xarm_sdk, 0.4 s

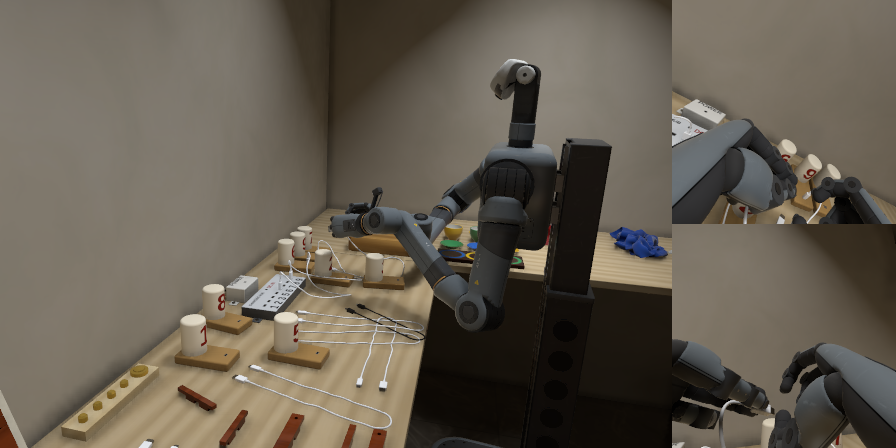R 527 -24 190, 80 37 -46, 59 -41 69, 9, tips 17 29 107, 26 65 109, 6 44 74, -13 40 66. L 536 12 196, 33 -87 -36, -92 -38 10, 0, tips 16 -40 123, 24 -48 124, 6 -55 125, -14 -42 56. Base. Camera 49 1438 607, 32 -91 -26, -94 -34 3
right.set_servo_cartesian([527.2, -24.3, 189.9, 123.9, -33.4, 94.6])
right.set_gripper_position(80)
right.move_thumb(17.4, 28.6, 107.2)
right.move_index(25.6, 64.6, 108.9)
right.move_middle(5.6, 43.6, 74.5)
right.move_ring(-13.1, 39.9, 66.2)
left.set_servo_cartesian([536.3, 11.7, 196.4, 164.3, -68.0, -52.6])
left.set_gripper_position(0)
left.move_thumb(16.5, -39.7, 123.5)
left.move_index(23.6, -48.0, 124.1)
left.move_middle(5.6, -54.8, 124.8)
left.move_ring(-13.5, -42.3, 56.5)
base.move(0.0, 0.0, 0.0)

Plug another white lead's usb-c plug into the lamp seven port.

right.set_servo_cartesian([524.7, -26.3, 190.9, 123.8, -33.4, 94.5])
right.set_gripper_position(78)
right.move_thumb(17.3, 28.7, 107.2)
right.move_index(25.8, 64.6, 108.9)
right.move_middle(5.6, 43.8, 74.3)
right.move_ring(-13.3, 40.0, 66.0)
left.set_servo_cartesian([536.4, 11.9, 196.4, 164.3, -68.0, -52.6])
left.move_thumb(20.9, -70.0, 107.9)
left.move_index(22.7, -32.4, 116.5)
left.move_middle(5.6, -38.9, 116.0)
left.move_ring(-13.3, -41.5, 56.9)
